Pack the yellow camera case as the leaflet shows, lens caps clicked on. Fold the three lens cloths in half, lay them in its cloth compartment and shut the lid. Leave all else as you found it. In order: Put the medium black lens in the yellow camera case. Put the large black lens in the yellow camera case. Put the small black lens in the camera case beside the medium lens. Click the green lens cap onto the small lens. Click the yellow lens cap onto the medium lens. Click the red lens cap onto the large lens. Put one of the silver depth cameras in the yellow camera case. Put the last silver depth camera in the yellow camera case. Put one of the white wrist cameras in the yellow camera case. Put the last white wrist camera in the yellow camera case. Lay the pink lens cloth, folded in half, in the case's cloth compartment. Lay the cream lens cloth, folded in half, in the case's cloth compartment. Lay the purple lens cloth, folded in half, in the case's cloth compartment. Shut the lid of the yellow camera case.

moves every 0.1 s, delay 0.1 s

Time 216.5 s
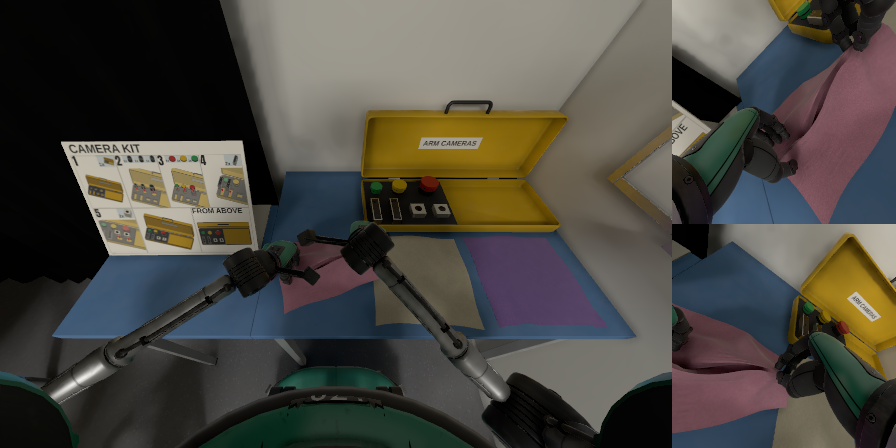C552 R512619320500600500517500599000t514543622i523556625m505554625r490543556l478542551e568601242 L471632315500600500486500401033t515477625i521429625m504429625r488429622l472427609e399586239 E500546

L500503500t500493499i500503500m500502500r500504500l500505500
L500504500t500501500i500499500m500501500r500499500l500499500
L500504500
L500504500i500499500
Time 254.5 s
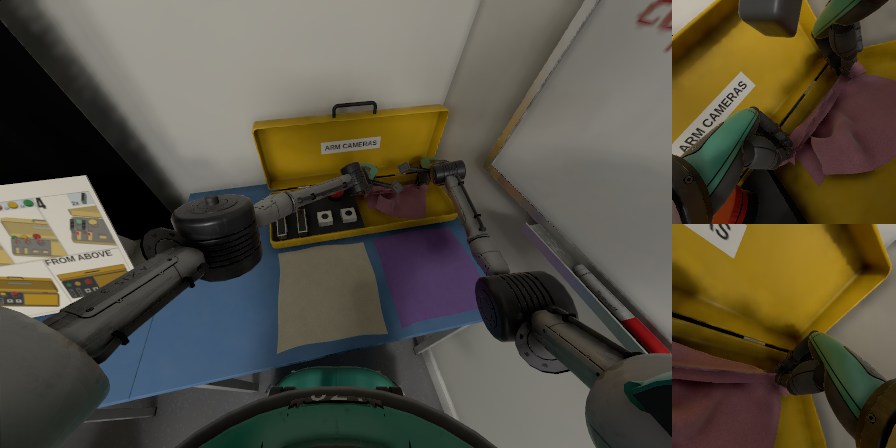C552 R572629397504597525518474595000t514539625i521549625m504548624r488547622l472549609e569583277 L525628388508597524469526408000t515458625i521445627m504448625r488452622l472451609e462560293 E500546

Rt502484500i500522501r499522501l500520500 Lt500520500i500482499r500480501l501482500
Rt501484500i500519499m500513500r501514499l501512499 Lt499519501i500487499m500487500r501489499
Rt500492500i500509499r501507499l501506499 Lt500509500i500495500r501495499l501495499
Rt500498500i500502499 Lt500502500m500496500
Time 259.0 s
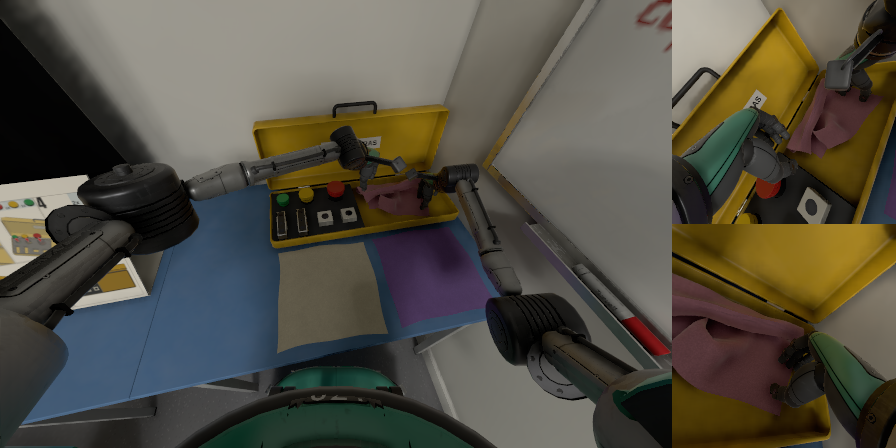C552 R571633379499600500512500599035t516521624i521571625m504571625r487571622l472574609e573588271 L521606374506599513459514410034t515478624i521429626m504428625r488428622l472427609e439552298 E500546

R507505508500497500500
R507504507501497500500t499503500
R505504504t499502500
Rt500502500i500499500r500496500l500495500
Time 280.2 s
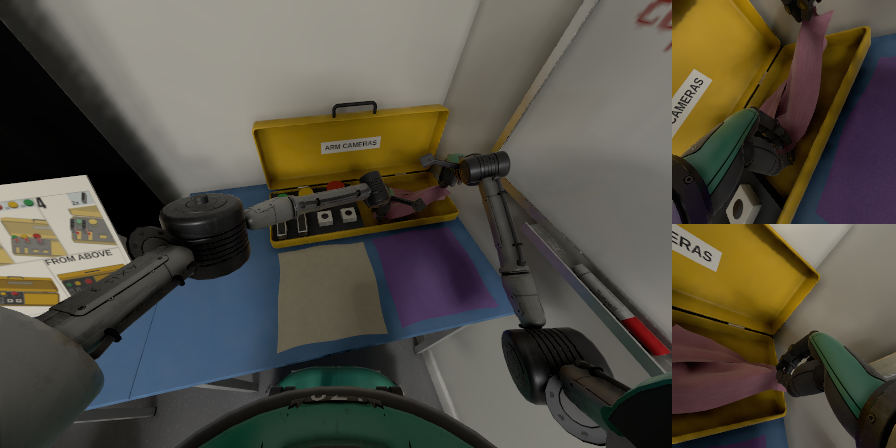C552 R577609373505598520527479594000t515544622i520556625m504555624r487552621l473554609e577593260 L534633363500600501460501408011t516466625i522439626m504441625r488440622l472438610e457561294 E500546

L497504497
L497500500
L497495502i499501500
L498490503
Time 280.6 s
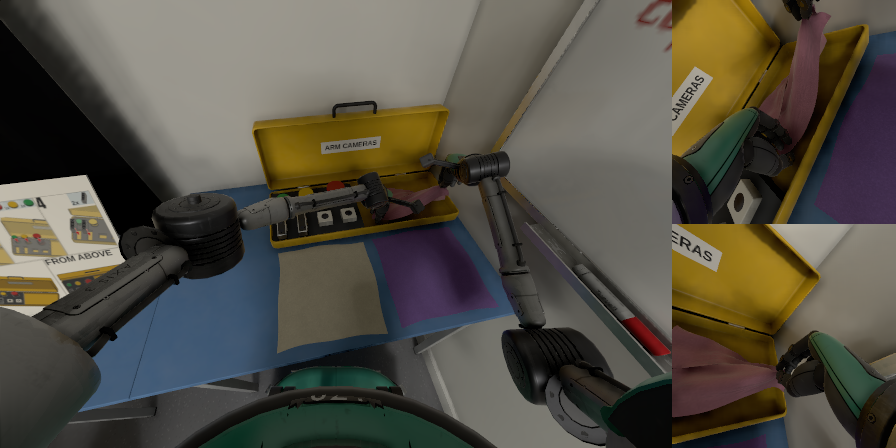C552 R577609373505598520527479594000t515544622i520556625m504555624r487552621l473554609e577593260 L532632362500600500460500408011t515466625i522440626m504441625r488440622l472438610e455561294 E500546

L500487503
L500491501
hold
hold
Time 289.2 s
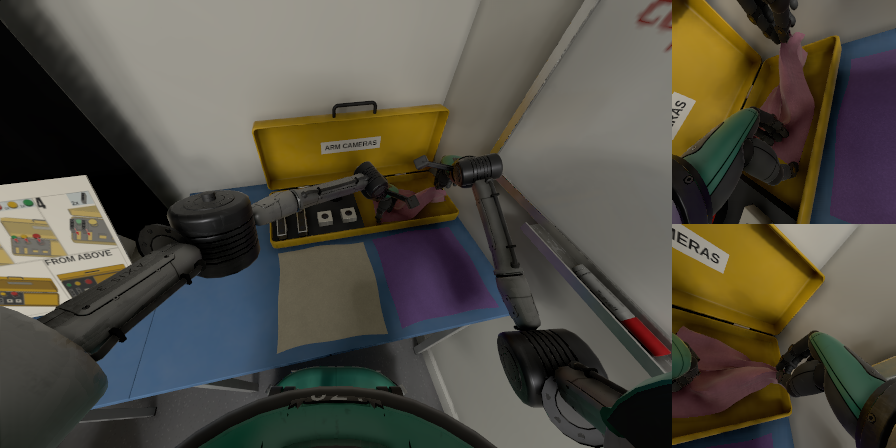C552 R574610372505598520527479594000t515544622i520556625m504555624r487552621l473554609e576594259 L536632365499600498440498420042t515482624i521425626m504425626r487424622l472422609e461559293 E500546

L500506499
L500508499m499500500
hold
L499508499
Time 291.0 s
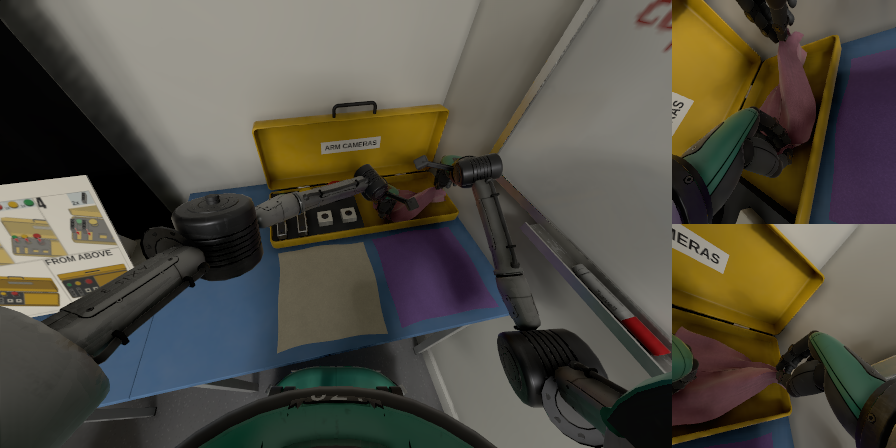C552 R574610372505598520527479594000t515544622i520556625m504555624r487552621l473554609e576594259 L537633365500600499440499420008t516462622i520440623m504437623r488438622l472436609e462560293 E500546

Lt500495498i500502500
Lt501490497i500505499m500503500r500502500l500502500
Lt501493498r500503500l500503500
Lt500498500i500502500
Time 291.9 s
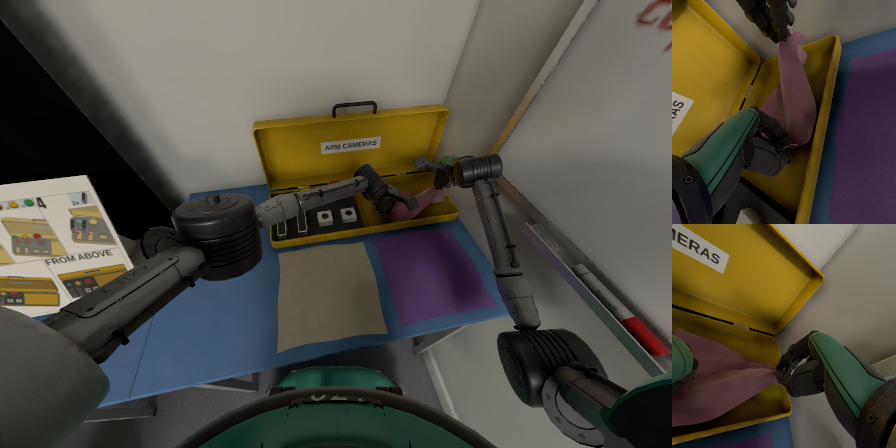C552 R574610372505598520527479594000t515544622i520556625m504555624r487552621l473554609e576594259 L537633365500600499440499420004t516461622i520443623m504441624r488443622l472441609e462560293 E500546

Lt500504501l500501500
Lt500499500i500499501m500500501r500501500
Lt501492497i500503499m500502500r500501500l500501500
Lt502484494i500507498m500504499
Lt502485494i500507498m500504499r500501500l500501500
hold
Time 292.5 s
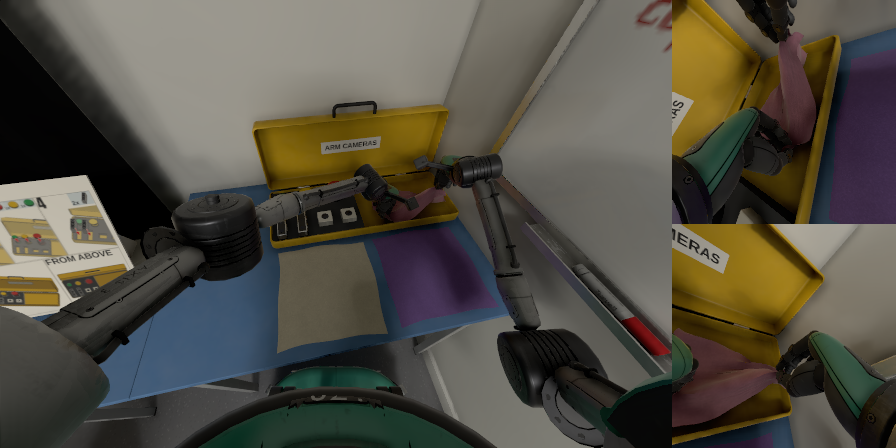C552 R574610372505598520527479594000t515544622i520556625m504555624r487552621l473554609e576594259 L537633365500600499440499420000t516459622i520445623m504443624r488444622l473442609e462560293 E500546

Lt501487495
Lt501486495i500507498m500503499r500501500l500501500
hold
Lm501504499r500501500l500501500
Lt501486494r500501500l500501500
Lt501485494i499508497r500501500
Re492502501 Lm500504499l500501500
Re481505501
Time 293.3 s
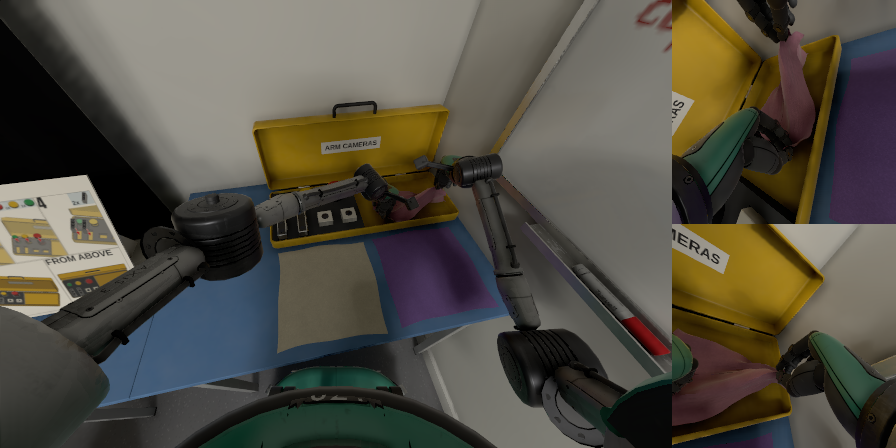C552 R574610372506598520527479594000t515544622i520556625m504555624r487552621l473554609e576594259 L537633365500600499440499420000t516459622i521445624m505444624r488446622l472445609e462560293 E500546

Re472506501
Re470505502 Lr500501500
Re474503502
hold
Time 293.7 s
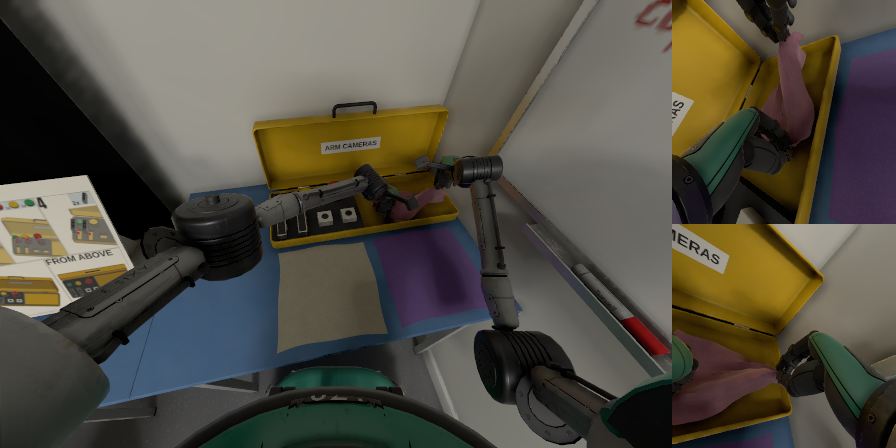C552 R574610372505598520526479594000t515544622i520556625m504555624r487552621l473554609e566596260 L537633365500600499440499420000t516459622i520444624m504444624r488447622l472445609e462560293 E500546

hold
hold
hold
R501499501 L496502499
R502498501e507499501 L494497499
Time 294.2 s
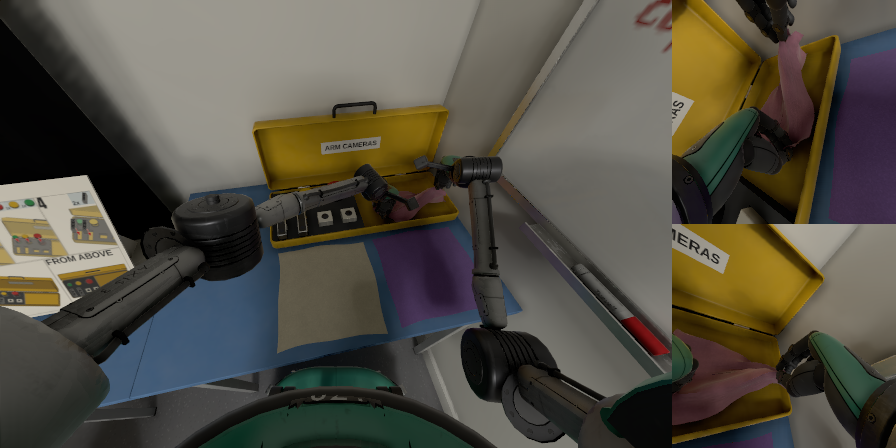C552 R574610372505598521527479594000t515544622i520556625m504555624r487552621l473554609e563596260 L537633365500600499440499420000t516459622i520444624m504444624r488448622l472445609e462560293 E500546

R503496501e511498501 L493492499
R503495500e512498501 L493487498501499500500i500509497m500504498l500501500
R502493499501499500500e511498500 L492482498503496499500
R502492500502499499500e511498498 L491478498506494497500
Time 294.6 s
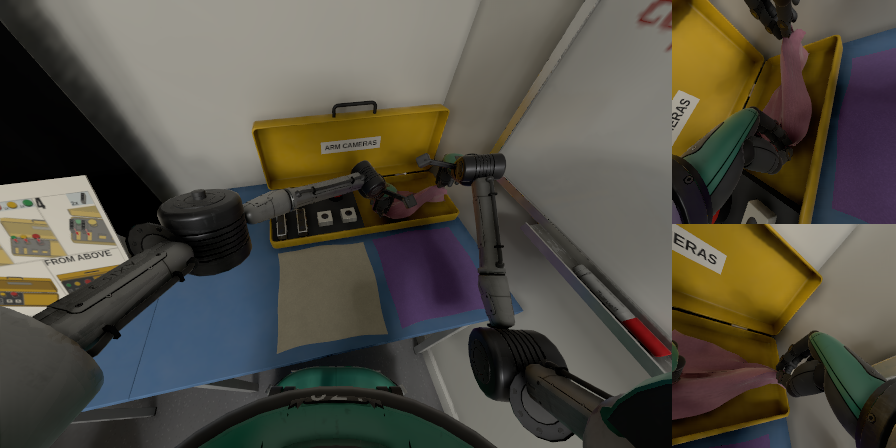C552 R575609372505598520527479594000t515544622i520556625m504555624r487552621l473554609e566596260 L534630364499600499441499420000t516458623i520444624m504444624r488448622l472445609e456559294 E500546

R501491500503499499500e511498498 L490476498507493496500t501484494
R502491500503499499500e511499497 L490476497507492495500
R502492500503499500500e508500498 L490477497507492495500i500510497m500504499r500501500
R502491500503499500500 L491475498507492495500
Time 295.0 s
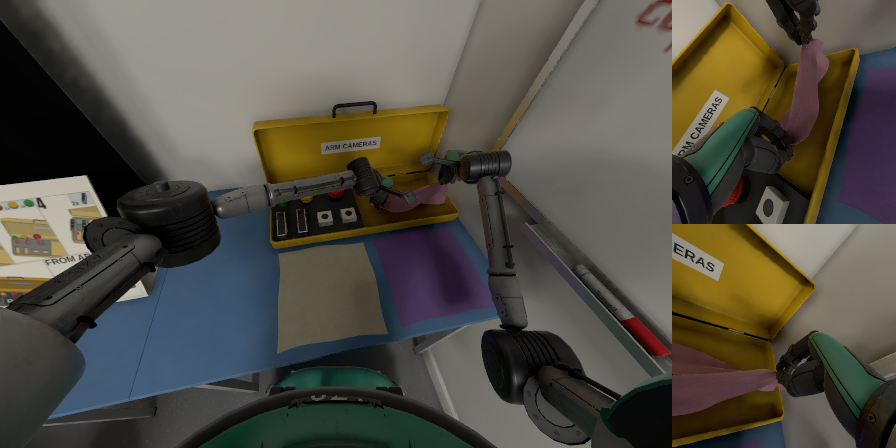C552 R576605373507597524525475594000t515544622i520556625m504555624r487552621l473554609e571595259 L531620364504600509449510414000t516458623i521444625m504444624r488448622l472446609e445557296 E500546

R502488500504499499500 L494474498507493496500m500505498l500501500
R502485500505500498500 L497472498507495497500t501483493i499511496m501506498r500501500
R501484499505500499500 L498471498507495497500
R501485499504499499500 L499471499507495497500
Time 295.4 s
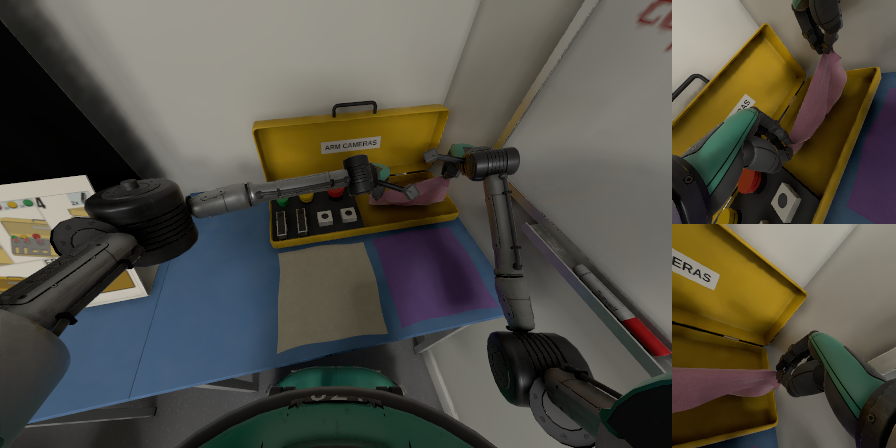C552 R577600373507595530524470592000t515544622i520556625m504555624r487552621l473554609e572595259 L528609363509598520459522412000t516459623i521444625m504444625r488449622l472447609e437556296 E500546

R501484499504499499500 L499471499507495497500r500501500l500501500e494493502
R501484499505499499500 L500471499507496497500
R501481498506499499500 L500471497507497497500
R501479496506499498500 L500472495507498498500
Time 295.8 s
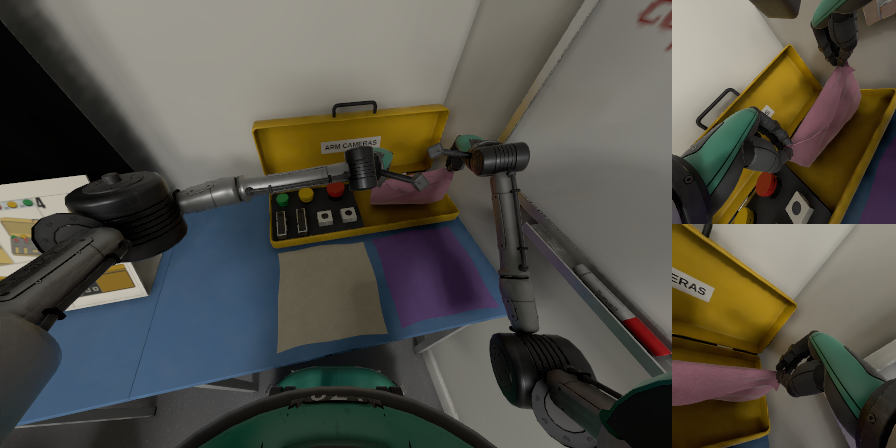C552 R577593373508593537522462590000t515544622i520556625m504555624r487552621l473554609e573595257 L528595363512594532467534412000t516459623i521444625m505445625r488450622l472448609e434554296 E500546

R501478494506500498500 L500472494508498498500
R501478494506500499500 L500472494508498497500
R501478494506499499500 L501472494507498497500e496493501
R501480495506499498500 L501474495507499498500e497492502
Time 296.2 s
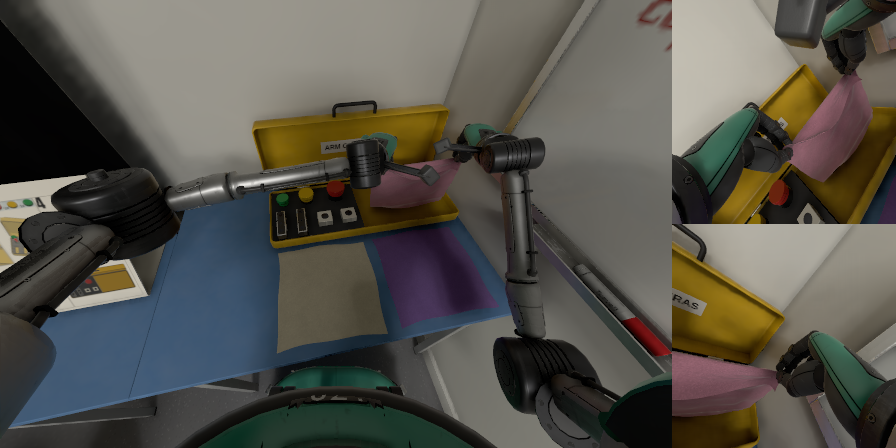C552 R577584371510589544521455587000t515544622i520556625m504555624r487552621l473554609e574595257 L528584361515590541470544415000t516458623i521444625m505445625r488450622l472448609e432553296 E500546

R501487496 L501483496e498495501
Le499499500
hold
hold
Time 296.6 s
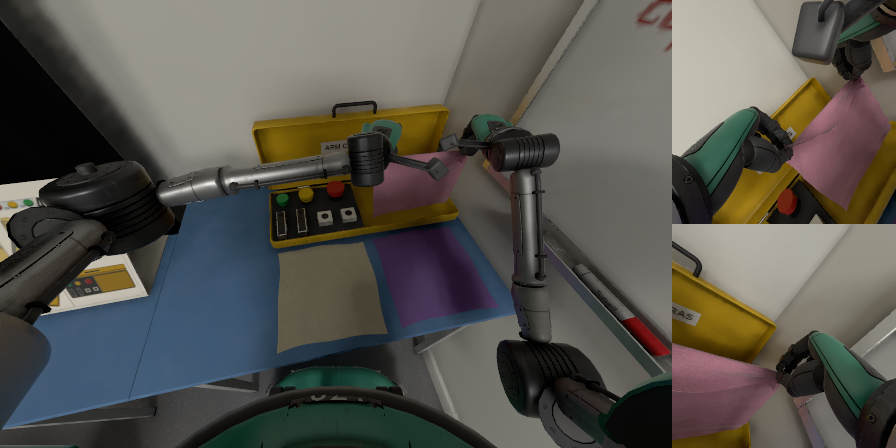C552 R578579370511587549519450584000t515544622i520556625m504555624r487552621l473554609e575596256 L528577360516587547472550418000t516458623i521444625m505445625r488450622l472448609e431551297 E500546

hold
hold
hold
hold
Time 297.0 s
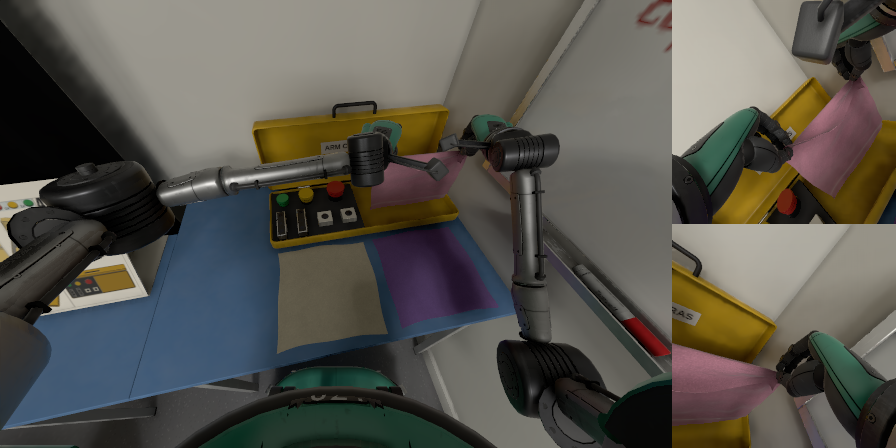C552 R578579370511587549519450585000t515544622i520556625m504555624r487552621l473554609e575596256 L528577360516587547472549418000t516458623i521444625m505445625r488450622l472448609e431551297 E500546

hold
hold
hold
hold
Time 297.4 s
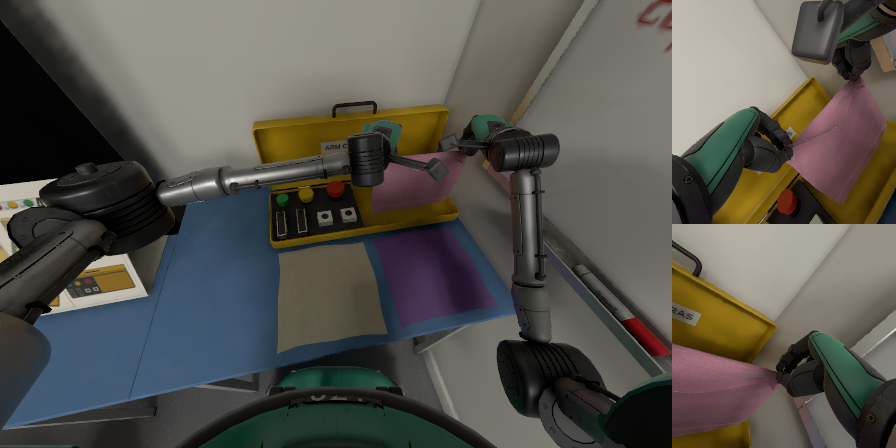C552 R578579370511587549519450585000t515544622i520556625m504555624r487552621l473554609e575596256 L528577360516587547472549418000t516458623i521444625m505445625r488450622l472448609e431551297 E500546

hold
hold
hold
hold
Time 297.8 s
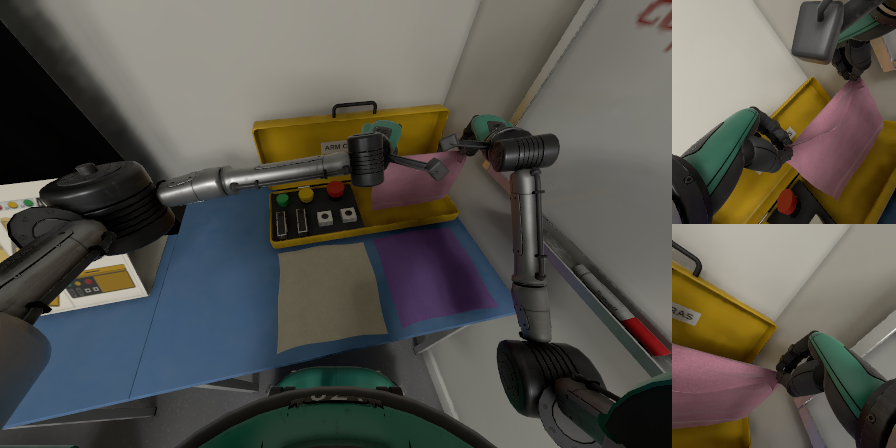C552 R578579370511587549519450585000t515544622i520556625m504555624r487552621l473554609e575596256 L528577360516587547472549418000t516458623i521444625m505445625r488450622l472448609e431551297 E500546

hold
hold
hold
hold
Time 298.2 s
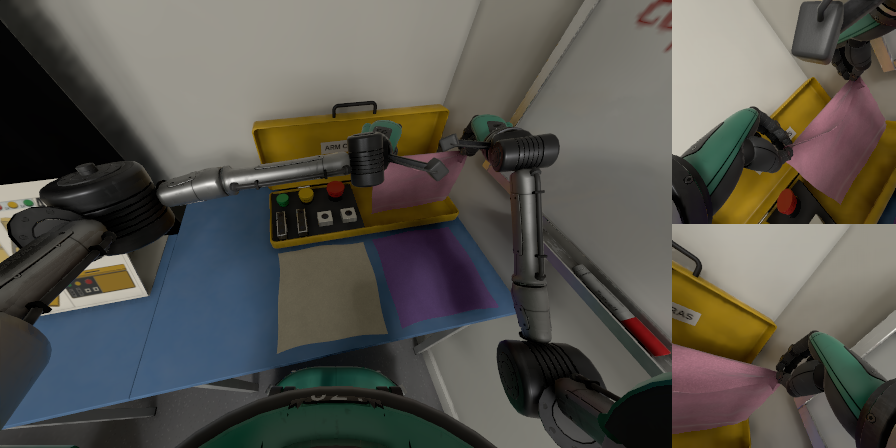C552 R578579370511587549519450585000t515544622i520556625m504555624r487552621l473554609e575596256 L528577360516587547472549418000t516458623i521444625m505445625r488450622l472448609e431551297 E500546

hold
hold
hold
R500502495 L500500495
R500505491 L500501491
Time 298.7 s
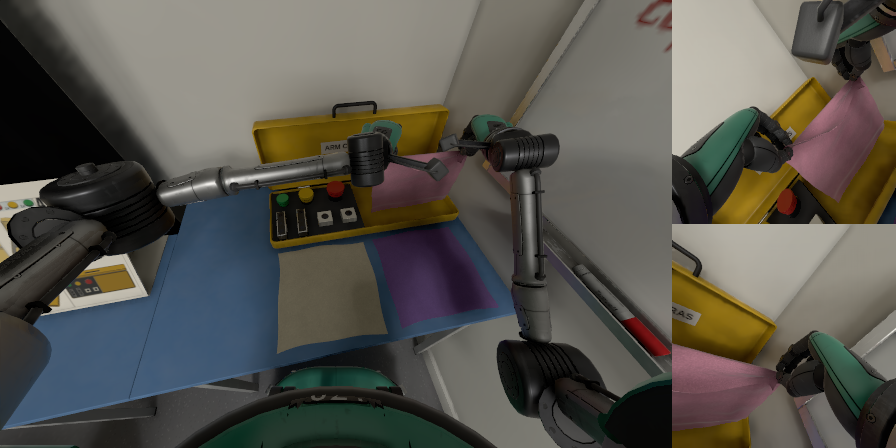C552 R578579370511587549519450585000t515544622i520556625m504555624r487552621l473554609e575596256 L528577360516587547472549418000t516458623i521444625m505445625r488450622l472448609e431551297 E500546

R501506488 L501501488
R501506488 L501501488
R501506489 L501501489
R500506492 L500502492
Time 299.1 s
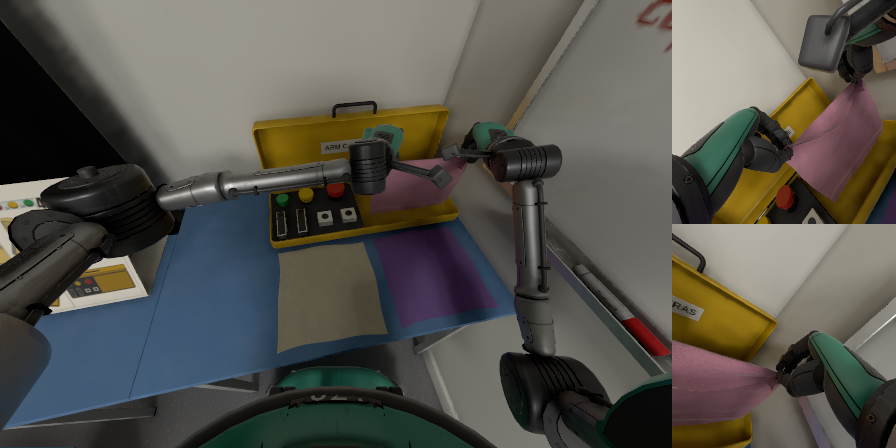C552 R578582365511587549519450584000t515544622i520556625m504555624r487552621l473554609e575598250 L529578355516587547472550418000t516458623i521444625m505445625r488450622l472448609e430552296 E500546

R500505495 L500502495
R499505499 L500503499
R499505504499500500500 L499504504
R498506508498499501500 L499505508499500500500
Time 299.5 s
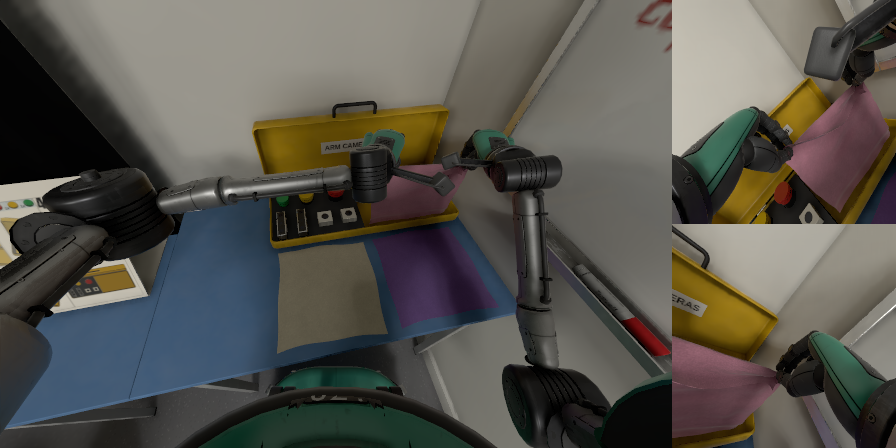C552 R578584363511587549519450584000t515544622i520556625m504555624r487552621l473554609e575598248 L529578354516587547472550418000t516458623i521444625m505445625r488450622l472448609e430553296 E500546

R498506510498499501500 L498506510498500500500
R498507512498499500500 L498507512497500501500e501497501
R497507513498499500500 L497507512497500501500e502496502
R497507512498500501500 L497507512e502497501
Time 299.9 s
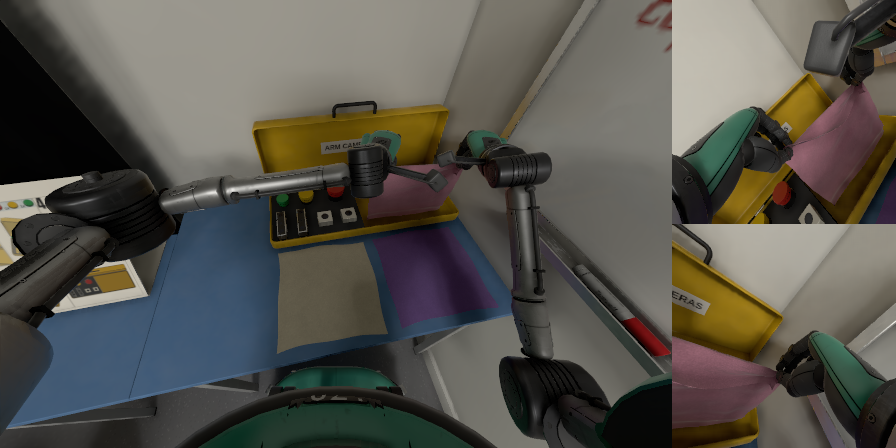C552 R577587367510588546518453586000t515544622i520556625m504555624r487552621l473554609e575597251 L528581357515588545471547417000t516458623i521444625m505445625r488450622l472448609e431553296 E500546

R498507512498500501500 L498508512498500501500
R498508513498499500500 L498508513498500501500
R497510515497499500500 L498510514497500501500
R497511515497499501500 L497511515497500501500
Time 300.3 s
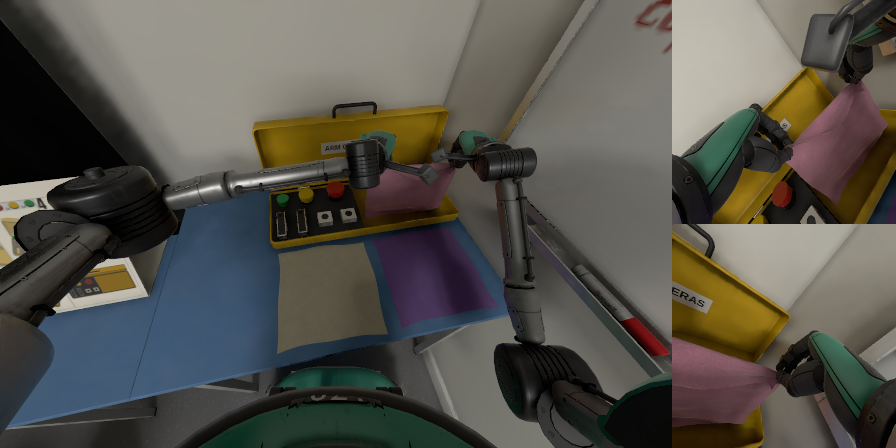C552 R576590373509590543518456588000t515544622i520556625m504555624r487552621l473554609e574596255 L527585363514590542471544415000t516458623i521444625m505445625r488450622l472448609e432552297 E500546

R497511516497500501500 L497511516497500501500
R497512516496500501500 L497512516497500501500
R496512516496499501500 L497512516497500501500
R497512516497499501500 L497512516497500501500
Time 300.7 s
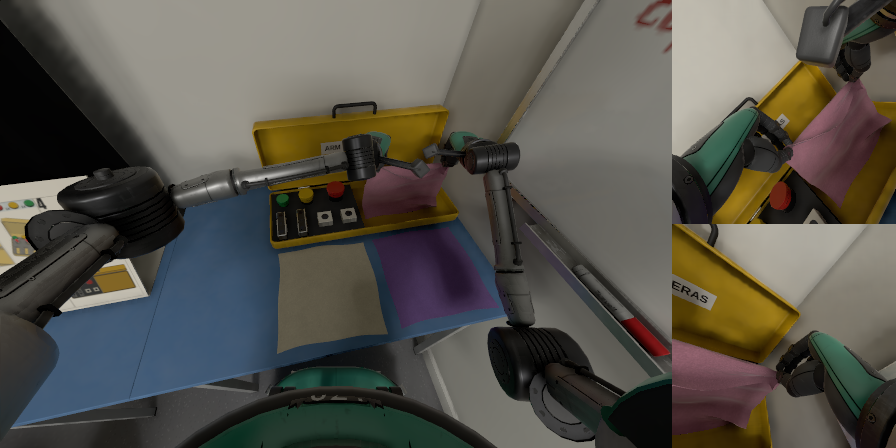C552 R575595379507592539518461590000t515544622i520556625m504555624r487552621l473554609e573594261 L526590369512592537470539413000t516458623i521444625m505445625r488450622l472448609e434553297 E500546

R497513516497499500500 L497513516497500501500
R497513515497500500500 L497513515497500501500
R497514514497500501500 L497514514497499501500
R497514514498500501500 L497514513e509499502
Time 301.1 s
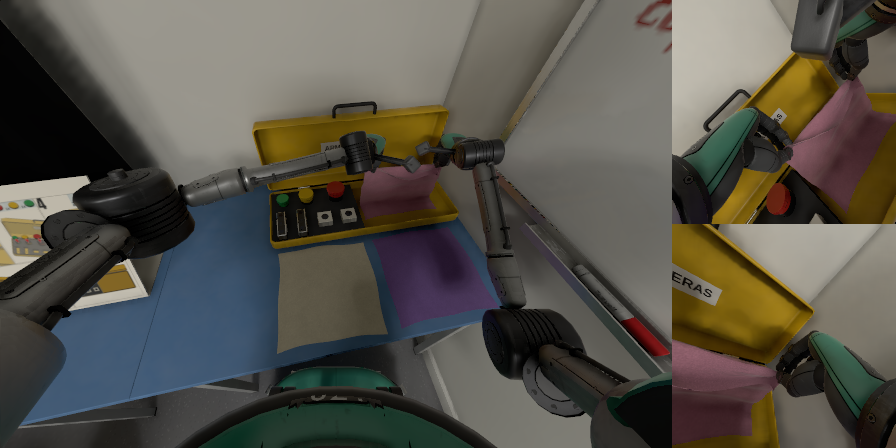C552 R573601386506594534517466592000t515544622i520556625m504555624r487552621l473554609e571591267 L524596376511594533470535411000t516458623i521444625m505445625r488450622l472448609e438553297 E500546

R497515513498500500500 L498515513498500500500
R497516513498500500500e503493509 L497515513498500501500
R498515513e508490510 L498516512498500501500
R499515511498500501500e505491509 L498515511498500501500
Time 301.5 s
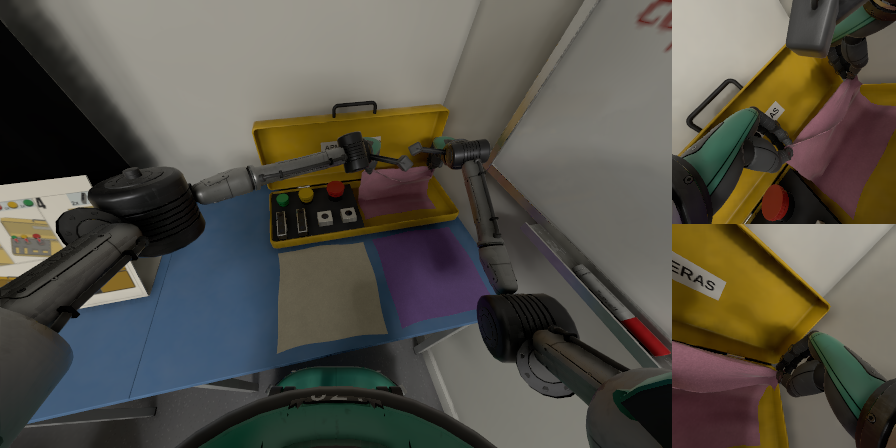C552 R572608391506595530518469593000t515544622i520556625m504555624r487552621l473554609e570588272 L523602381510595529470531410000t516459623i521444625m505445625r488450622l472448609e442553297 E500546

R499509507 L499509507
hold
hold
hold
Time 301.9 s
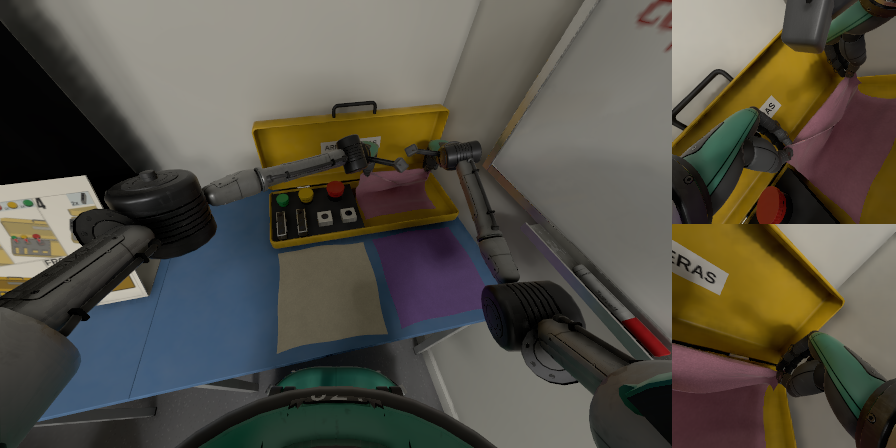C552 R572612395505596528518471594000t515544622i520556625m504555624r487552621l473554609e571585274 L523607384509596528469529409000t516459623i521444625m505445625r488450622l472448609e445554297 E500546

hold
hold
hold
R500506497498500500500 L500507497498500500500
R501511494496500500500 L501514495496500501500
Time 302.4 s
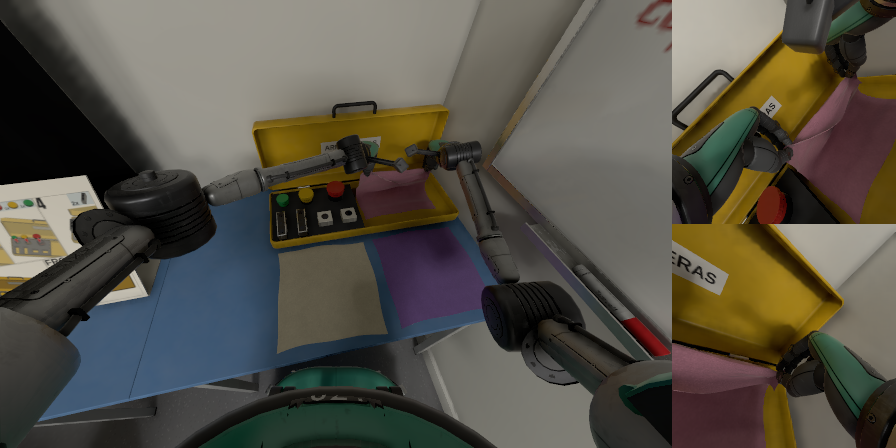C552 R572612395505596529518471594000t515544622i520556625m504555624r487552621l473554609e571585274 L523607385509596528469529409000t516459623i521444625m505445625r488450622l472448609e445554297 E500546

R502514493495500501500 L502518493495500501500
R502512492496500501500 L502517491495500502500
R502511491495500501500 L502515490495500502500
R502508489494500501500 L503512488495500502500
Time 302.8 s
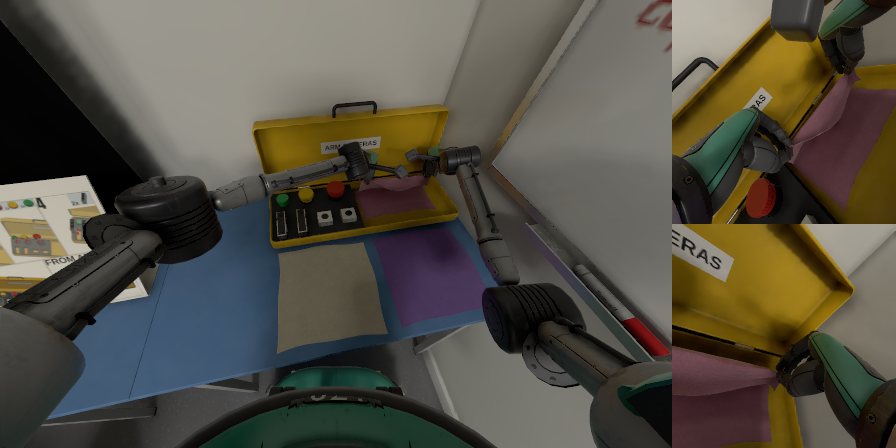C552 R572618391504597522518478596000t515544622i520556625m504555624r487552621l473554609e572586273 L523614381507598521469522408000t516459623i521444625m505445625r488450622l472448609e447556296 E500546

R503507488494500501500 L503510487494500502500
R503506487494500501500 L503510486494500502500
R503506487493500501500 L503509486494500502500
R503505487493500501500 L503509486494500502500
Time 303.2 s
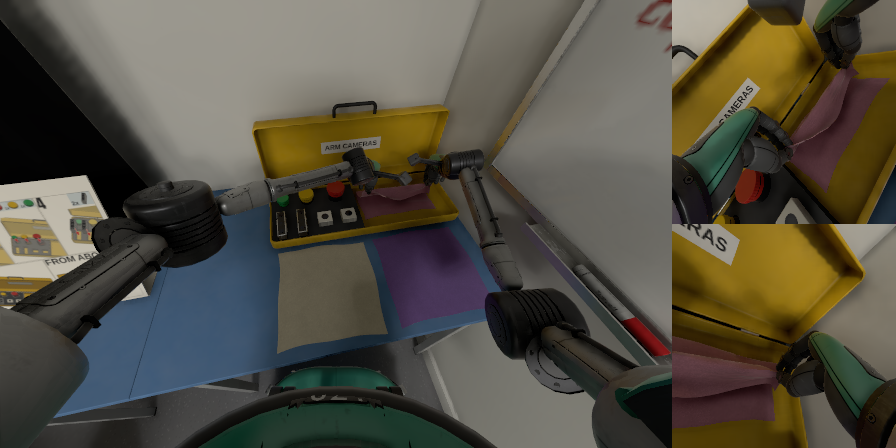C552 R573621386503599515518485597000t515544622i520556625m504555624r487552621l473554609e573587272 L524618376505599514469514406000t516459623i521444625m505445625r488450622l472448609e448557296 E500546

R503505488494500502500 L503507487494500502500
R503504488494501502500 L503506487494500502500
R503503487493502501500 L503505486493500503500e504497501
R503502487493502501500 L503505486493500503500e504497501
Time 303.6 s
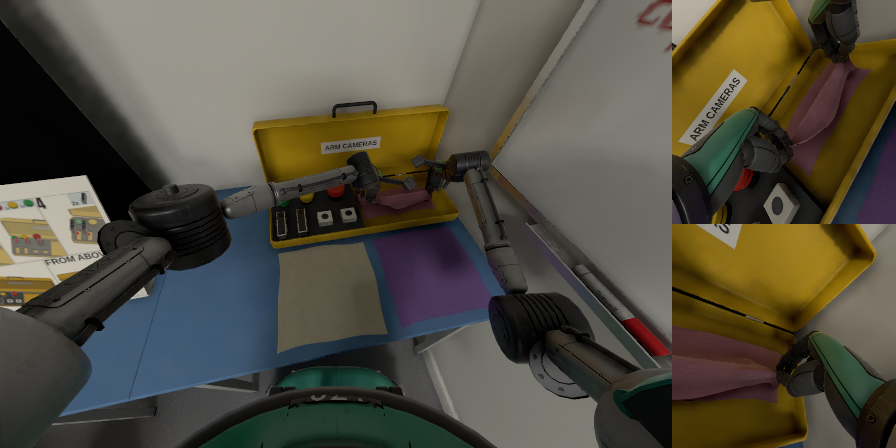C552 R574623381500600505519495598000t515544622i520556625m504555624r487552621l473554609e574587271 L526622370502600505468505405000t516459623i521444625m505445625r488450622l472448609e450558295 E500546

R503503488494501501500 L503505487494500502500e504499500
R503503489494501501500 L503505488495500502500
R501501492496501501500 L501503492496500501500
R500500497
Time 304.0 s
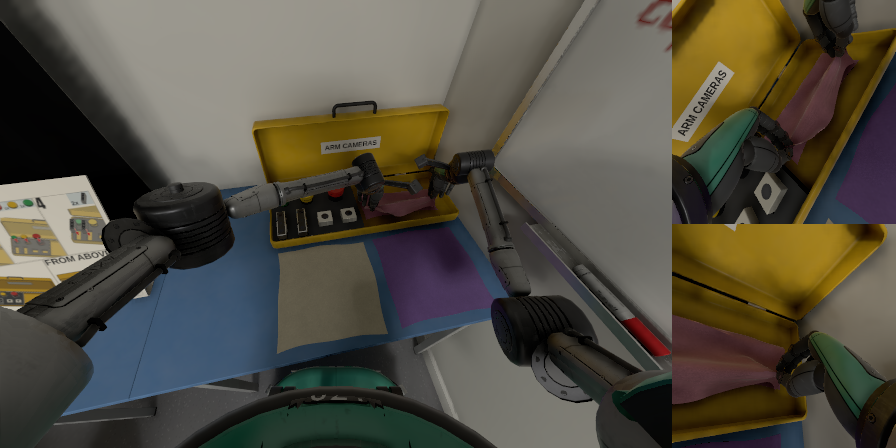C552 R576624375499600496521504598000t515544622i520556625m504555624r487552621l473554609e575588270 L527624364499600496468496405000t516459623i521444625m505445625r488450622l472448609e451558295 E500546

hold
hold
L500499500
hold
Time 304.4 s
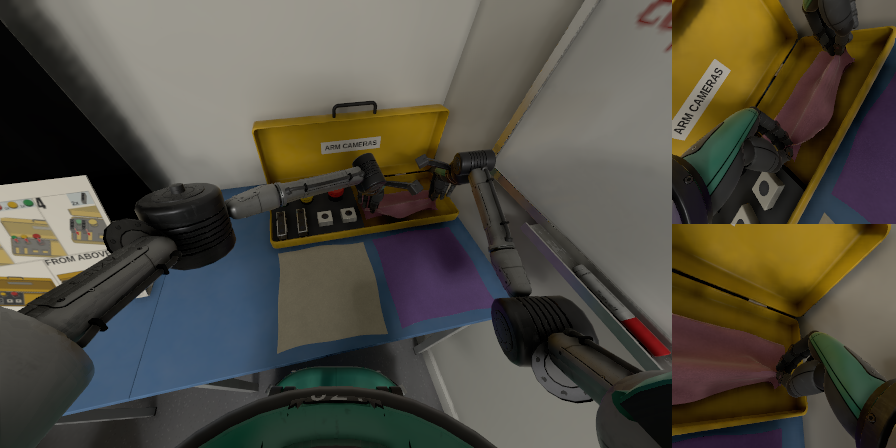C552 R576624375498600495522505597000t515544622i520556625m504555624r487552621l473554609e575588270 L527624364498600495468494405000t516459623i521444625m505445625r488450622l472448609e451558295 E500546

hold
L500499500
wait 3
R500503502 L500502502501500500500
R499506504501500499500 L499505504
R498508506502500499500 L499507505502500500500
R499508506 L499506505502500499500
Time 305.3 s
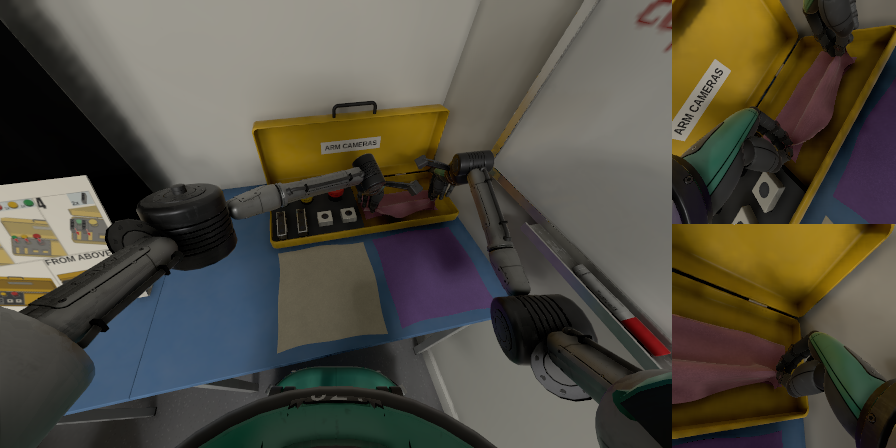C552 R576626376499600495522505597000t515544622i520556625m504555624r487552621l473554609e574587270 L527625365498600495468495405000t516459623i521444625m505445625r488450622l472448609e452558295 E500546

R499507506502500500500 L499506505
R499506505502500500500 L498506506501500499500
R499505506 L499505506
R498505507501500500500 L498504506502500500500
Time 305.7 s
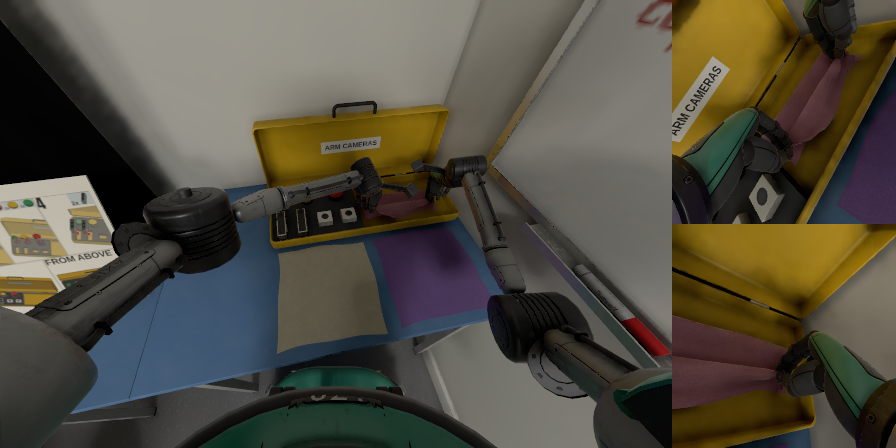C552 R575629378499600498522502598000t515544622i520556625m504555624r487552621l473554609e573587271 L526628367499600497468497405000t516459623i521444625m505445625r488450622l472448609e453559295 E500546

R498504508 L498504507
R498504508501500499500 L498504507
R498504508 L499503508501500499500
R499503507501500500500 L499503507
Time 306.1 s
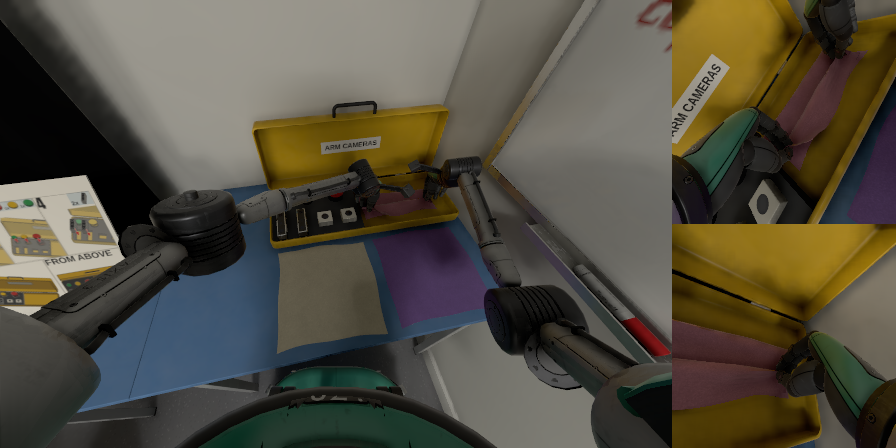C552 R574631381500600499522501598000t515544622i520556625m504555624r487552621l473554609e572586274 L526630370499600499468499405000t516459623i521444625m505445625r488450622l472448609e456560294 E500546

R499502504501500500500 L499502504
hold
hold
hold
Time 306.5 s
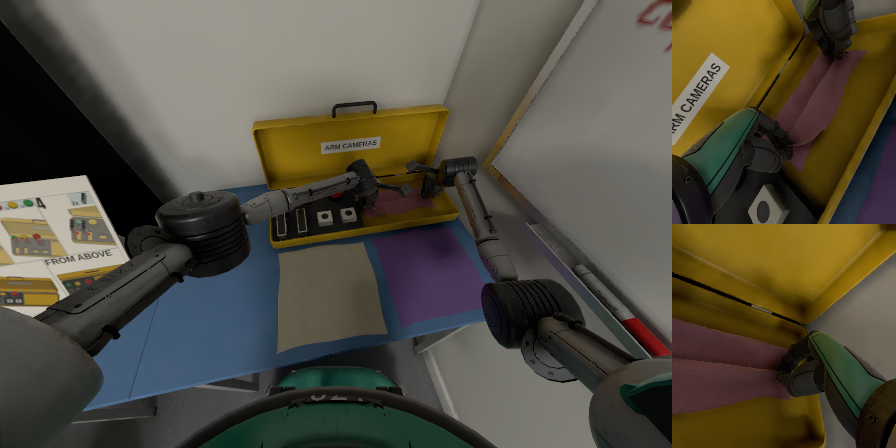C552 R574632383500600500522500598000t515544622i520556625m504555624r487552621l473554609e571585275 L525631372500600500468500405000t516459623i521444625m505445625r488450622l472448609e457560294 E500546

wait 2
L500500501
hold
L500500500
hold
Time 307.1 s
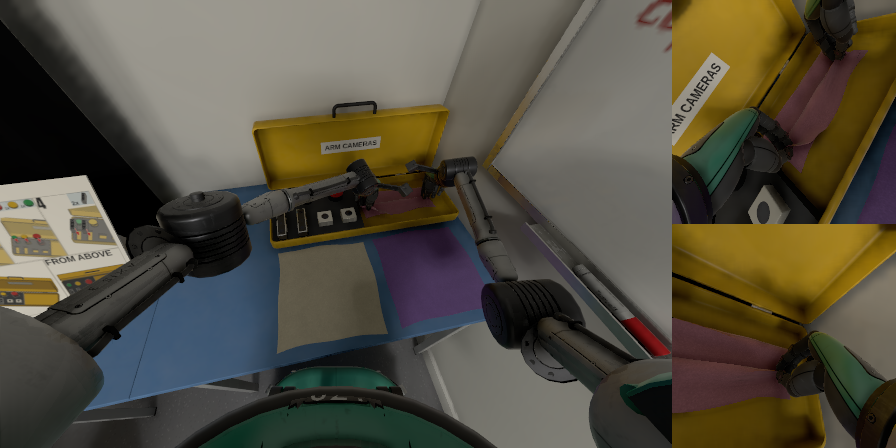C552 R574632383500600500522500598000t515544622i520556625m504555624r487552621l473554609e571585275 L525631372500600500468500405000t516459623i521444625m505445625r488450622l472448609e457560294 E500546

hold
Rt502511495i500492497m500499499r500502500l499502500 Lt501486494i500509497m500503498r500498500l500498501
Rt501497500i501503500m500507501r500510501l498510501 Lt500500498i500498499m499494499r500491500l498491501
Rt500481502i501514500m500516501r500518501l498516501 Lt499516501i500486500m499486500r500481501l499480501
Rt500475503i500518501m500516502r500520500l500517500 Lt499522501i500481500m500482500r500477501l501478500
Rt500478502i500516501m500513501 Lt499521502i500483501m500486501r500484500l503489500
